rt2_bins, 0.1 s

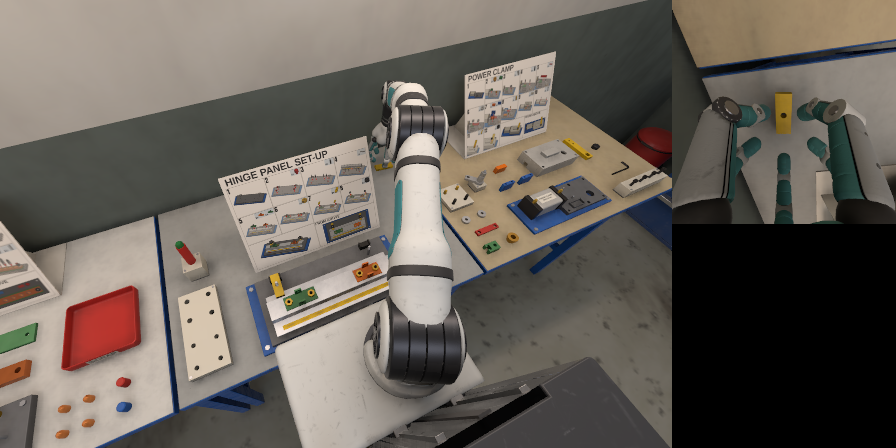R 694 -333 57, 0 1 -100, -48 88 1, 60, tips 0 -39 146, 36 -12 147, 23 31 146, -22 30 146, -36 -12 146. Base. Head -23 55. Camera 9 156 818, 52 -23 -82, -40 -92 0

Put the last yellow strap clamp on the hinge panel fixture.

0 128 128 122 128 128 128 157 128 128 128 128 128 128 128 128 128 128 128 128 128 128 128 128 128 128 128 128
